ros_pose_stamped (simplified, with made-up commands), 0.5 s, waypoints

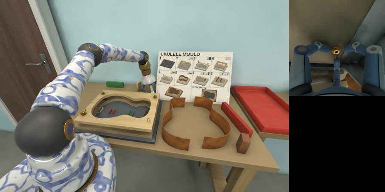R 652 -151 7, -2 -23 -97, -16 -96 23, 39, tips 0 -27 133, 24 14 132, -24 14 132. Base. Camera -117 -280 463, 84 20 -51, 21 -98 -4
pose: {position: {x: 0.6516, y: -0.1511, z: 0.0069}, orientation: {x: 0.990, y: -0.081, z: -0.001, w: 0.116}}
gripper: {position: 0.0390}
thumb: {thumb_x: 0.0000, thumb_y: -0.0274, thumb_z: 0.1326}
index: {index_x: 0.0240, index_y: 0.0142, index_z: 0.1322}
middle: {middle_x: -0.0236, middle_y: 0.0135, middle_z: 0.1323}
base: {forward: 0.0000, left: 0.0000, turn_left: 0.000}

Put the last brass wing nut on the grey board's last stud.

pose: {position: {x: 0.6519, y: -0.1508, z: 0.0050}, orientation: {x: 0.990, y: -0.082, z: 0.000, w: 0.116}}
gripper: {position: 0.0298}
thumb: {thumb_x: 0.0000, thumb_y: -0.0230, thumb_z: 0.1325}
index: {index_x: 0.0200, index_y: 0.0112, index_z: 0.1322}
middle: {middle_x: -0.0196, middle_y: 0.0115, middle_z: 0.1323}
